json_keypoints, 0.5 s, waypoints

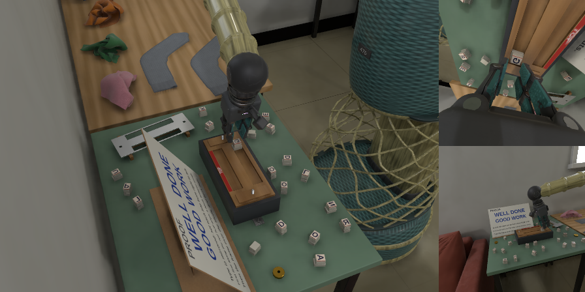R 674 133 103, 0 -30 -95, 100 2 -1, 26. Camera 973 863 822, -24 -67 -70, -94 35 -2
{"arm": {"points": [674.0, 169.1, 217.5, 650.8, 132.4, 103.2, 696.8, 133.2, 102.9]}}

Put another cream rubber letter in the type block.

{"arm": {"points": [634.5, 125.9, 232.7, 622.8, 94.7, 115.2, 659.0, 123.0, 113.0]}}
